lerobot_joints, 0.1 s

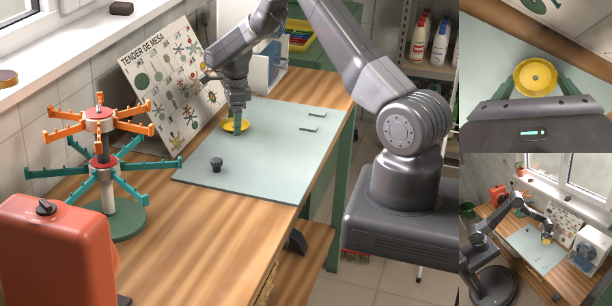R joints 26 62 68 0 50 -55, 576 -318 24, 0 0 -100, 49 -87 0, 88. Torso joints 537. Base. Camera 2 1255 859, 31 -82 -49, -94 -35 1
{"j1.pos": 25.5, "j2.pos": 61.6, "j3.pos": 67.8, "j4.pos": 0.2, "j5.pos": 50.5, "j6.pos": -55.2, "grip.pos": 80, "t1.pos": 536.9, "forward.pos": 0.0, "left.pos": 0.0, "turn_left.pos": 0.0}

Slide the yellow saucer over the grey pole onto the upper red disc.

{"j1.pos": 25.4, "j2.pos": 61.0, "j3.pos": 67.9, "j4.pos": 0.2, "j5.pos": 51.0, "j6.pos": -55.1, "grip.pos": 71, "t1.pos": 537.0, "forward.pos": 0.0, "left.pos": -0.1, "turn_left.pos": 0.0}
